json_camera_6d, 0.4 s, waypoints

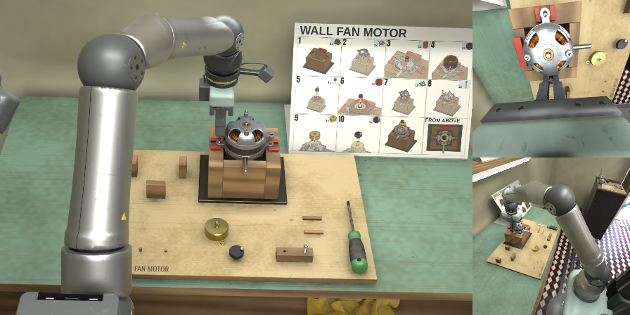R -33 -62 1635, -4 76 65, 1 65 -76, 8. Base. Camera 1191, 4 -75 -65
{"arm": {"position": [-0.033, -0.062, 1.635], "rotation": [0.999, 0.028, 0.034, 0.007, 0.652, -0.758], "gripper": 0.008}, "base": [0.000, 0.000, 0.000]}

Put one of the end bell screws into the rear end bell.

{"arm": {"position": [-0.033, -0.061, 1.635], "rotation": [0.999, 0.028, 0.033, 0.007, 0.651, -0.759], "gripper": 0.018}, "base": [0.000, 0.000, 0.000]}
